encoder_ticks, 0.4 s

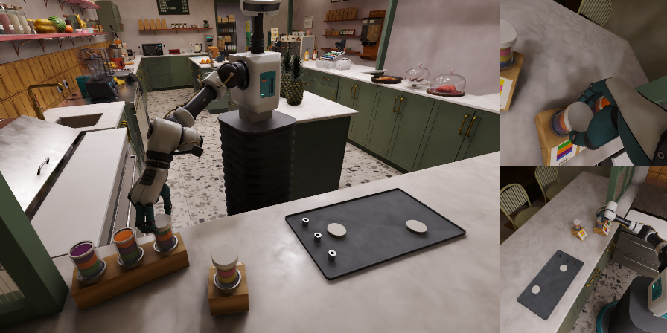R joints 18 60 87 32 -81 47, 452 -638 155, 0 0 -100, 63 -78 0, 50, tips 15 12 124, 24 77 125, 6 77 125, -10 42 56, -22 42 51. Torso joints 429. Base. Camera 996 -711 580, -74 48 -48, 55 83 -2
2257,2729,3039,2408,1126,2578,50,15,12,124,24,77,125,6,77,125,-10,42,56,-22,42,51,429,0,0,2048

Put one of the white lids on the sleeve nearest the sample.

2255,2728,3036,2407,1130,2577,49,15,11,124,24,77,125,6,77,125,-11,42,57,-22,42,51,429,0,0,2048
